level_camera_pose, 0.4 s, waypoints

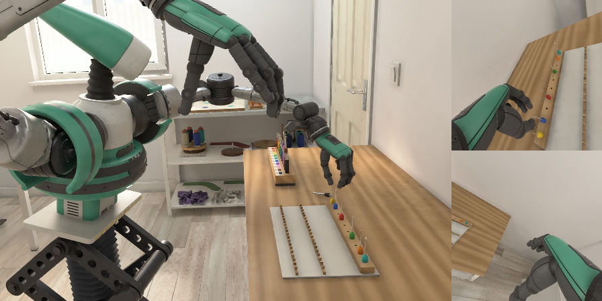R -1 88 507, 0 100 0, 97 0 -23, 96, tips 15 -12 123, 21 106 124, 4 106 125, -13 107 122, -28 104 102. L 291 418 1064, 4 100 -3, -68 5 73, 19, tips 15 -30 124, 24 -64 125, 6 -64 125, -10 -40 66, -21 -39 59. Base. Camera 522, -1 28 96, 100 5 0
R500522377500600500597500477096t500500500i500500500m500500500r500500500l500500500 L573604516504600497432505573019t500500500i500500500m500500500r500500500l500500500 B500500500

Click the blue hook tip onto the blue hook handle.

L572615516504600497432505573018i500500501l501500500
